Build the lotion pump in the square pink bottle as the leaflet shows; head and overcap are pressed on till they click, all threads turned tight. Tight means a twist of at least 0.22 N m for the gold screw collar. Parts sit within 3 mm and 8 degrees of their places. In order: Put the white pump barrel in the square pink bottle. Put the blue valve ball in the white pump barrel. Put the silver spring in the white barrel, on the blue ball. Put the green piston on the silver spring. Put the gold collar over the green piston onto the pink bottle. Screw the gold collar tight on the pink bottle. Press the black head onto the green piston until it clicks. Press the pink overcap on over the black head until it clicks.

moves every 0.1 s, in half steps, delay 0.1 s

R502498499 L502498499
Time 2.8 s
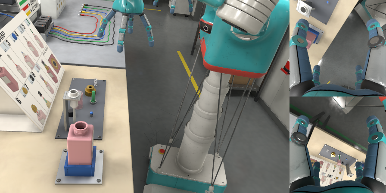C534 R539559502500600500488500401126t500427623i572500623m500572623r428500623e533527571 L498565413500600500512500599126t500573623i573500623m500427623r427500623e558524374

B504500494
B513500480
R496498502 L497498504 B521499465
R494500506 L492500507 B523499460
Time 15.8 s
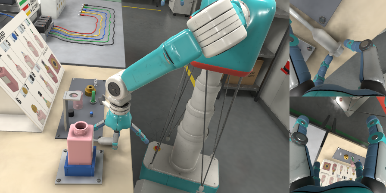C534 R533559525500600500478500403126t500427623i572500623m500572623r428500623e532525595 L500644391500600500502500600036t500525623i596500608m500475623r404500609e545537371

Lt500497500m500504500
Lt500495500m500505500
Lm500505500
Lt500495500m500505500
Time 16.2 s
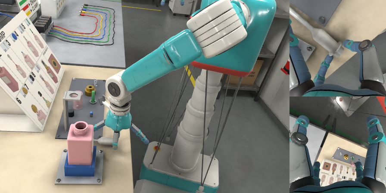C534 R533559525500600500478500403126t500427623i572500623m500572623r428500623e532525595 L500644391500600500502500600032t500523623i596500608m500478623r404500609e545537371

Lt500495500m500505500
Lt500495500m500505500
Lt500495500m500506500
Lt500499499m500504498
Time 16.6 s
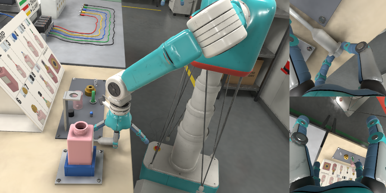C534 R533559525500600500478500403126t500427623i572500623m500572623r428500623e532525595 L500644391500600500502500600021t500517623i596500608m500482624r404500609e545537371

Lt500496497i497500502m500509495r502500502
Lt500493496i495500504m500511494r505500504
Li495500504m500509495
Li495500504m500509496r505500504
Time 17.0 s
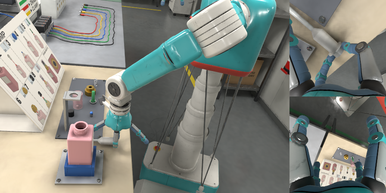C534 R533559525500600500478500403126t500427623i572500623m500572623r428500623e532525595 L500644391500600500502500600019t500517623i594500610m500485623r405500610e545537371

Li495500504r505500504
Li495500504r505500504
Li494500504r506500504
L500494500i494500504r506500504
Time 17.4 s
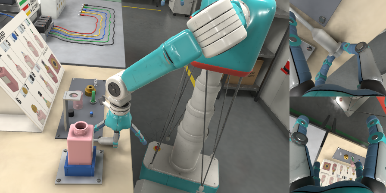C534 R533559525500600500478500403126t500427623i572500623m500572623r428500623e532525595 L500644391500600500502500600019t500516623i589500614m500484623r411500614e545537371

L500476500i494500504r506500504
L502456504i494500503r506500503
L499442519501496502500i494500503r506500503
L497434536500492500500
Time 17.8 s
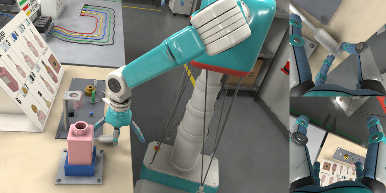C534 R533559525500600500478500403126t500427623i572500623m500572623r428500623e532525595 L500639391500600500502500600019t500516623i582500619m500484623r418500619e547535371

L494436551500490500500i495500502r505500502
L492440561500488500500
L492440557500488500500
L493440545500490500500
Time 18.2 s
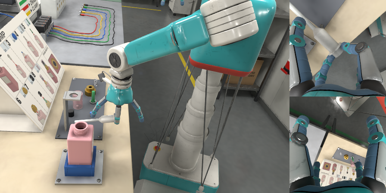C534 R533559525500600500478500403126t500427623i572500623m500572623r428500623e532525595 L498624404500600500493500600019t500516623i576500621m500484623r424500621e549531371

L494444526
L494450510502498499500
L494452501
L493454499
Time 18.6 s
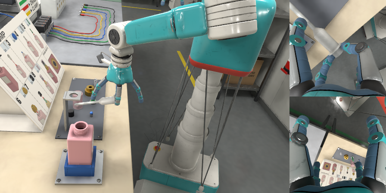C534 R533559525500600500478500403126t500427623i572500623m500572623r428500623e532525595 L496614409500600500490500599019t500516623i575500622m500484623r425500622e550529371

L492456498
L487456498
L485458497
L480458497
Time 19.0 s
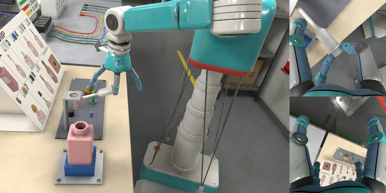C534 R533559525500600500478500403126t500427623i572500623m500572623r428500623e532525595 L494604408500600500490500599019t500516623i575500622m500484623r425500622e552527371

L478460498
L476462497
L471466497
L469468497
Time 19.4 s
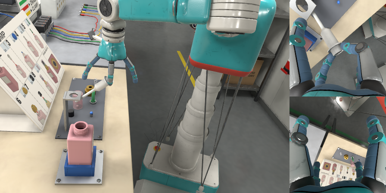C534 R533559525500600500478500403126t500427623i572500623m500572623r428500623e532525595 L489596408500600500490500599019t500516623i575500622m500484623r425500622e550527372

L466472496498500501500
L464474497
L462476498
L461480496
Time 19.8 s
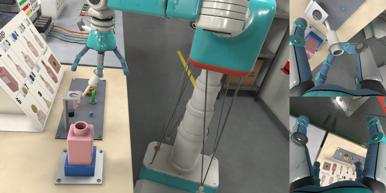C534 R533559525500600500478500403126t500427623i572500623m500572623r428500623e532525595 L481590407500600500490500599019t500516623i575500622m500484623r425500622e545528374

L460484494
L459488495e467502515
L460492497
L464494497
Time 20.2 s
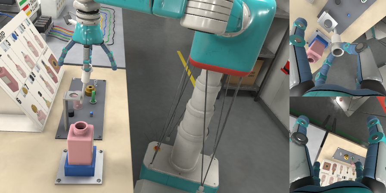C534 R533559525500600500478500403126t500427623i572500623m500572623r428500623e532525595 L472586406500600500490500599019t500516623i575500622m500484623r425500622e538529377

L478492496
L495484498
L519466501
L538446502
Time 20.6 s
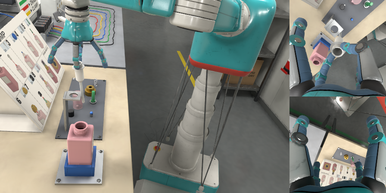C534 R532559525500600500478500403126t500427623i572500623m500572623r428500623e532525595 L467585406500600500490500599019t500516623i575500622m500484623r425500622e534530379

L535430490
L522422474
L513446445
L510480417
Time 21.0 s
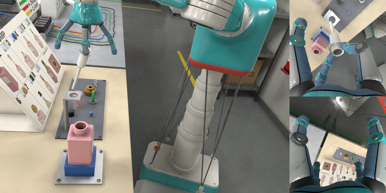C534 R533559525500600500478500403126t500427623i572500623m500572623r428500623e532525595 L473571403500600500490500599019t500516623i575500622m500484623r425500622e540526377

L511498403
L512500400
L511500403
L508500407
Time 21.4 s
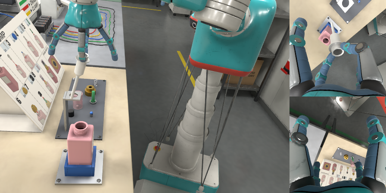C534 R533559525500600500478500403126t500427623i572500623m500572623r428500623e532525595 L475569383500600500490500599019t500516623i575500622m500484623r425500622e546525374

L508500423
L506498444
L504498470
hold
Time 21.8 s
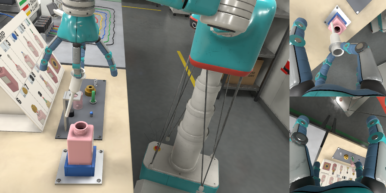C534 R533559525500600500478500403126t500427623i572500623m500572623r428500623e532525595 L477569366500600500490500599019t500516623i575500622m500484623r425500622e548526373

hold
hold
L522502504
L541510509
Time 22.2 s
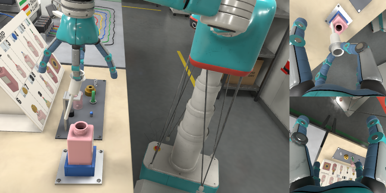C534 R533559525500600500478500403126t500427623i572500623m500572623r428500623e532525595 L477569366500600500490500599019t500516623i575500622m500484623r425500622e548526373

L541520509
L528528505
L511532503
L500532500
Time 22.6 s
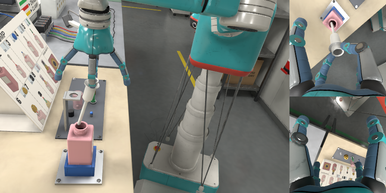C534 R533559525500600500478500403126t500427623i572500623m500572623r428500623e532525595 L485575367500600500490500599019t500516623i575500622m500484623r425500622e557524371

L493530499
L486526499
L478524498
L476522497
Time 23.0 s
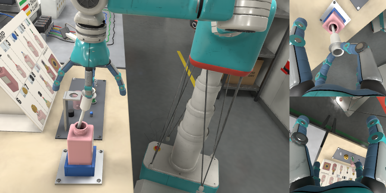C534 R533559525500600500478500403126t500427623i572500623m500572623r428500623e532525595 L482582367500600500490500599019t500516623i575500622m500484623r425500622e555525371

L480522497
L486522499
L491522500
L497520499
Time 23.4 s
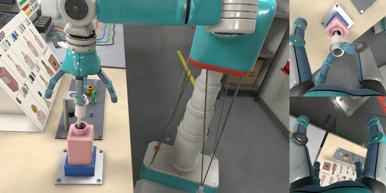C534 R533559525500600500478500403126t500427623i572500623m500572623r428500623e532525595 L478587367500600500490500599019t500516623i575500622m500484623r425500622e550527372

L501520497
L500518500
L501518502
L503520501
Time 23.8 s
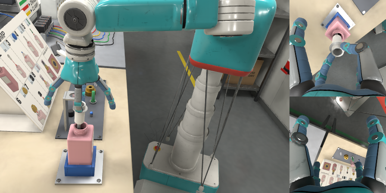C534 R533559525500600500478500403126t500427623i572500623m500572623r428500623e532525595 L477593367500600500490500599019t500516623i575500622m500484623r425500622e549528372

L502520499
L502518499
L502520499t500492497m500508497
L501522502
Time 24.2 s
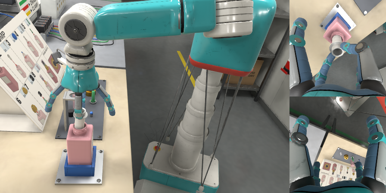C534 R533559525500600500478500403126t500427623i572500623m500572623r428500623e532525595 L478597366500600500490500599019t500516623i575500622m500484623r425500622e548529372

L501522502
L502522499m500510496
L502522499
L500530500
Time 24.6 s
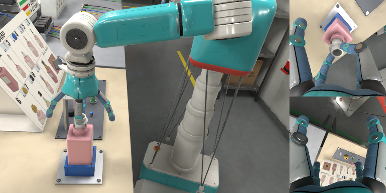C534 R533559525500600499478499403126t500427623i572500623m500572623r428500623e532525595 L478601366499600500490500599019t500515623i575500622m500483623r425500622e548530372

L498530501t500494497m500511495
L498530501
hold
hold
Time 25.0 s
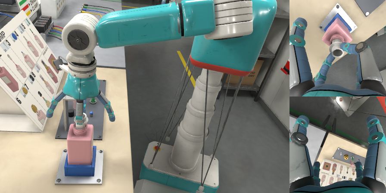C534 R533559526500600499478499403126t500427623i572500623m500572623r428500623e532525595 L478601367498600500489500599018t500516622i575500622m500485621r425500622e548530372

L499516498
L500506496
L498500496
L497494499
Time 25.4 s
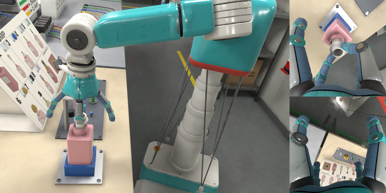C534 R533559525500600499478499403126t500427623i572500623m500572623r428500623e532525595 L478601366499600500490500599018t500517623i575500622m500485621r425500622e548530372

L496494500
hold
hold
L500498500
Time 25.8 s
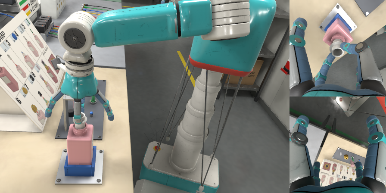C534 R533559525500600500478499403126t500427623i572500623m500572623r428500623e532525595 L477601367500600500490500599019t500516623i575500622m500484622r425500622e547530372

Lt500494497m500511495
hold
hold
hold
hold
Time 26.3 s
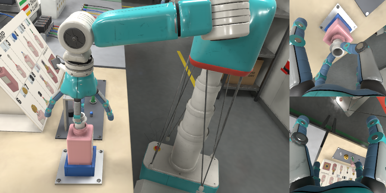C534 R533559525500600500478500403126t500427623i572500623m500572623r428500623e532525595 L477601366500600500490500599019t500517623i575500622m500485622r425500622e547530372

L499500498
hold
L502500499
hold
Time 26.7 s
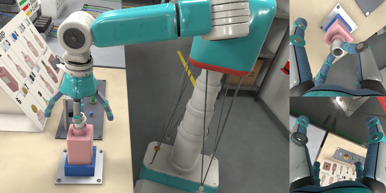C534 R533559525500600500478499403126t500427623i572500623m500572623r428500623e532525595 L477601366500600500490500599019t500517623i575500622m500485622r425500622e547531372

hold
L500506500
L502512499
L502518499
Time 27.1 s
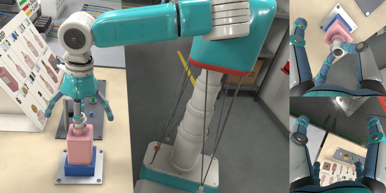C534 R533559525500600499478499403126t500427623i572500623m500572623r428500623e532525595 L477601366500600500490500599018t500517623i575500622m500485621r425500622e547531372

L500522500
L497528499t500492497m500508498
L497532499
L499532498
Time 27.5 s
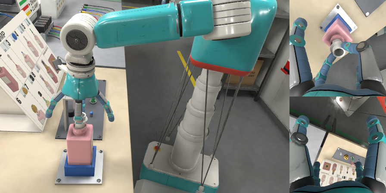C534 R533559526500600499478499403126t500427623i572500623m500572623r428500623e532525595 L477601367499600500489500599018t500518623i575500622m500487620r425500622e547531372

L498532496
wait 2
L499520498
L499508498
L496502497
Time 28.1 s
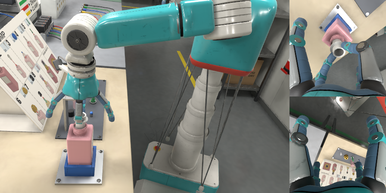C534 R533559525500600499478499403126t500427623i572500623m500572623r428500623e532525595 L477601367499600500490500599018t500518623i575500622m500487620r425500622e548531372

L497498499
L497498499
L498500496
L498500496t500494497m500510495
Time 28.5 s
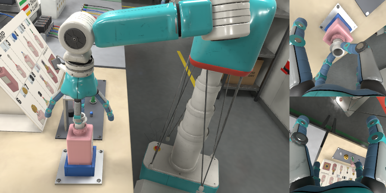C534 R533559525500600500478499403126t500427623i572500623m500572623r428500623e532525595 L477601366500600500490500599019t500517623i575500622m500485622r425500622e547531372

L498502496
L498502496
L498502496
Lt500493498m500511495
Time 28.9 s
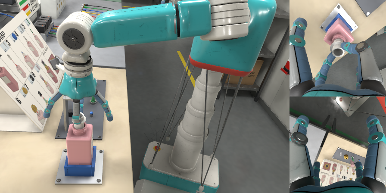C534 R533559525500600499478499403126t500427623i572500623m500572623r428500623e532525595 L476601366500600500490500599019t500518623i575500622m500485622r425500622e547531372

hold
hold
L501498497
L502494499
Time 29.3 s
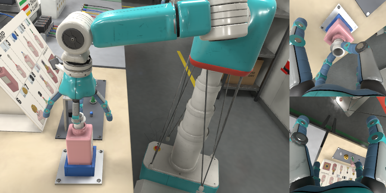C534 R533559525500600499478499403126t500427623i572500623m500572623r428500623e532525595 L476601366500600500490500599019t500518623i575500622m500486622r425500622e546531372

L504492503
L505492504
hold
hold
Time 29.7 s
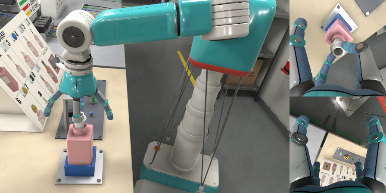C534 R533559525500600500478500403126t500427623i572500623m500572623r428500623e532525595 L477600366500600500490500599019t500518624i575500622m500486622r425500622e547530372

hold
hold
L504496500
L505498502t500493497m500511494
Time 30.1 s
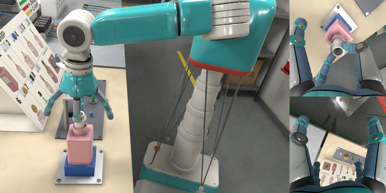C534 R533559525500600500478500403126t500427623i572500623m500572623r428500623e532525595 L477600366500600500490500599019t500518624i575500622m500486622r425500622e547530372

L503502501
L500504500
L500504500
L502504499
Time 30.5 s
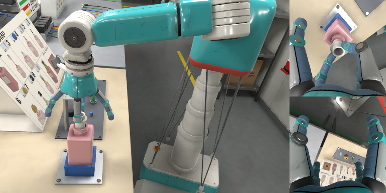C534 R533559525500600500478500403126t500427623i572500623m500572623r428500623e532525595 L477601366500600500490500599019t500518624i575500622m500486622r425500622e547530372

L502506499
L502508499
L500498500
hold
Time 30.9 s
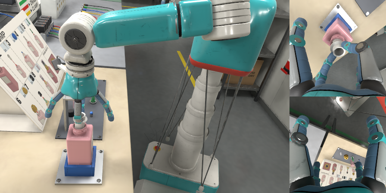C534 R533559525500600499478499403126t500427623i572500623m500572623r428500623e532525595 L477601366500600500490500599018t500519624i575500622m500487621r425500622e547531372

hold
hold
hold
hold
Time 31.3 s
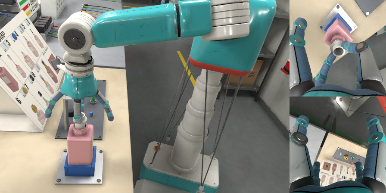C534 R533559525500600500478499403126t500427623i572500623m500572623r428500623e532525595 L477601366500600500490500599019t500519624i575500622m500487621r425500622e547531372

Lt500493497m500509496
L503498501t500497499m500504498
Lt500501500m500499500
Lt500502500m500498500
